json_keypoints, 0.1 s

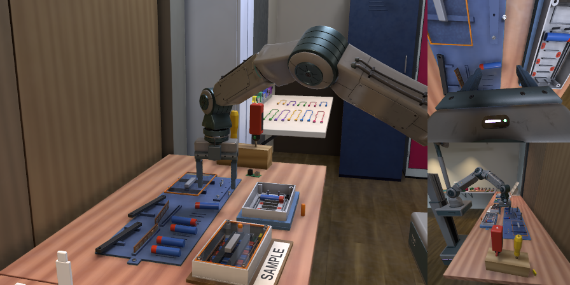R 641 -222 72, 0 0 -100, -100 -7 0, 78. Base. Camera 399 915 470, 21 -95 -24, -98 -21 0
{"arm": {"points": [641.7, -221.6, 191.6, 690.3, -218.6, 71.4, 592.6, -225.1, 71.7]}, "base": [0.0, 0.0, 0.000]}

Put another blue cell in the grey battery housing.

{"arm": {"points": [663.5, -212.6, 177.4, 711.8, -207.9, 57.3, 614.3, -217.1, 57.6]}}
